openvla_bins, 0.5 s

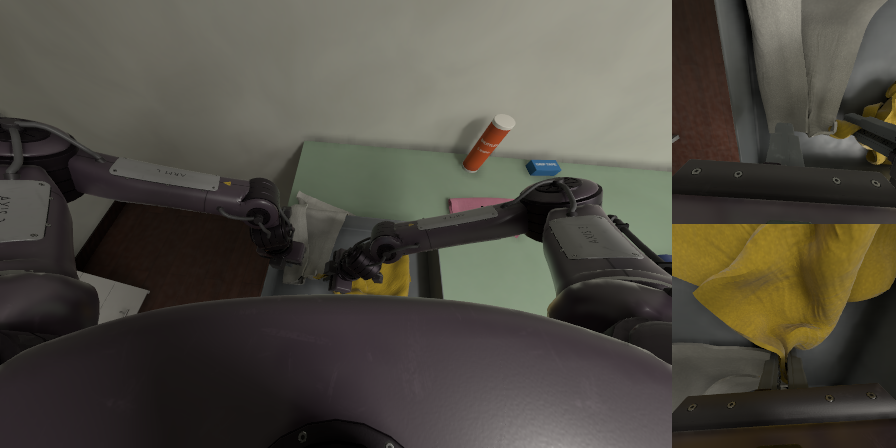R -26 163 690, -44 37 82, -13 88 -46, 7. L -136 111 652, 0 47 88, 98 19 -10, 0. Base. Head 0 62. Camera 725, 0 -47 -88

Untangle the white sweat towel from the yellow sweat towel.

129 128 127 129 125 130 11 130 128 132 128 127 126 60 128 128 128 128 128
